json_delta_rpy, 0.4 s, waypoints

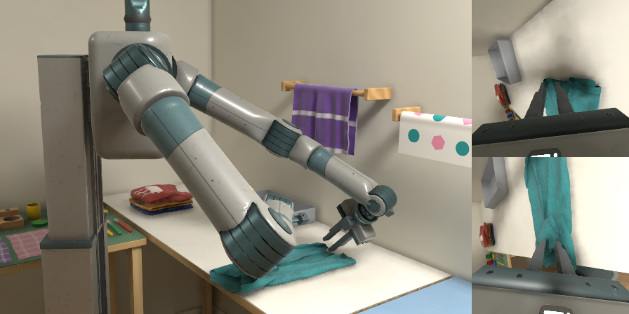R 356 -14 68, -8 65 -76, 10 -75 -65, 25. L 608 185 42, -35 62 -70, 34 -61 -71, 25. Base. Camera 193 -1339 631, 8 98 -20, 100 -8 1

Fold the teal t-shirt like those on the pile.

{"right": {"position": {"x": 20.5, "y": -35.5, "z": 35.6}, "rotation": {"roll": -10.8, "pitch": -3.2, "yaw": 16.4}, "grip": 0.22}, "left": {"position": {"x": -3.4, "y": -10.6, "z": 39.7}, "rotation": {"roll": -9.9, "pitch": -4.1, "yaw": -12.5}, "grip": 0.22}}
